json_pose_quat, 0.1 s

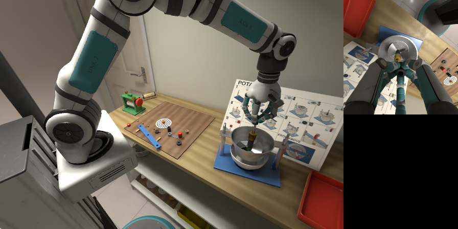R 605 -239 1286, -1 1 -100, 10 99 1, 16, tips 0 -16 146, 15 -5 146, 10 13 146, -10 13 146, -15 -5 145. Base. Camera 96 -456 1650, 44 70 -56, 81 -58 -10
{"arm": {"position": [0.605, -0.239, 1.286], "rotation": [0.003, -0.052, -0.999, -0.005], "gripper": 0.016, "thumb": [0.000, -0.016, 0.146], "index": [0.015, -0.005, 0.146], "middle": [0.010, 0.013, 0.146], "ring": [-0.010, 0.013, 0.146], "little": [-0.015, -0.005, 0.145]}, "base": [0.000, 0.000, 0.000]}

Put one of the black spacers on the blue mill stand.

{"arm": {"position": [0.639, -0.280, 1.289], "rotation": [-0.001, -0.085, -0.996, -0.003], "gripper": 0.001, "thumb": [0.000, -0.007, 0.141], "index": [0.006, -0.001, 0.140], "middle": [0.003, 0.002, 0.139], "ring": [-0.003, 0.002, 0.138], "little": [-0.005, -0.003, 0.140]}}
